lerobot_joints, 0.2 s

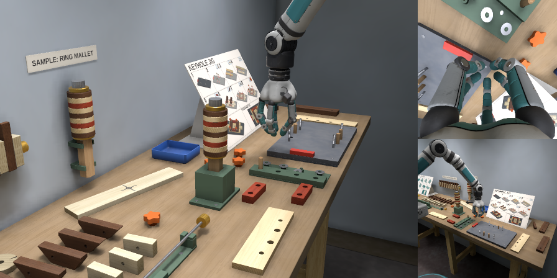R joints 25 43 99 0 38 0, 559 -232 931, 0 -1 -100, 91 -41 0, 26, tips 0 -21 146, 20 -6 147, 13 17 147, -13 17 147, -20 -6 147. Torso joints 777. Base. Camera 206 933 1309, 42 -85 -32, -90 -44 -1
{"j1.pos": 24.8, "j2.pos": 42.7, "j3.pos": 99.1, "j4.pos": -0.5, "j5.pos": 38.1, "j6.pos": -0.5, "grip.pos": 17, "thumb_x.pos": 0.0, "thumb_y.pos": -21.2, "thumb_z.pos": 146.3, "index_x.pos": 19.9, "index_y.pos": -6.4, "index_z.pos": 146.8, "middle_x.pos": 12.6, "middle_y.pos": 17.0, "middle_z.pos": 146.7, "ring_x.pos": -12.5, "ring_y.pos": 16.7, "ring_z.pos": 146.5, "little_x.pos": -20.2, "little_y.pos": -6.4, "little_z.pos": 146.5, "t1.pos": 777.0, "forward.pos": 0.0, "left.pos": 0.0, "turn_left.pos": 0.0}

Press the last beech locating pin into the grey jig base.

{"j1.pos": 18.8, "j2.pos": 40.4, "j3.pos": 103.9, "j4.pos": 0.0, "j5.pos": 35.8, "j6.pos": 5.2, "grip.pos": 16, "thumb_x.pos": 0.0, "thumb_y.pos": -21.0, "thumb_z.pos": 146.2, "index_x.pos": 20.3, "index_y.pos": -6.3, "index_z.pos": 146.4, "middle_x.pos": 12.5, "middle_y.pos": 16.9, "middle_z.pos": 146.7, "ring_x.pos": -12.5, "ring_y.pos": 16.5, "ring_z.pos": 146.5, "little_x.pos": -20.1, "little_y.pos": -6.3, "little_z.pos": 146.5, "t1.pos": 777.0, "forward.pos": 0.0, "left.pos": 0.0, "turn_left.pos": 0.0}
